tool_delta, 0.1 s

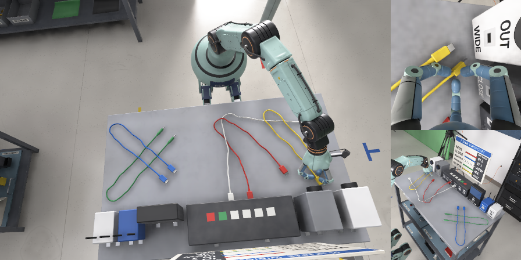R 400 937 183, 24 84 -48, -57 -27 -77, 20, tips 0 -18 133, 16 9 132, -16 9 133. Base. Camera 948, -6 92 39, 100 7 0

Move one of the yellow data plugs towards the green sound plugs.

R498499502500500500501t500500500i501500500m499500500 B500500500
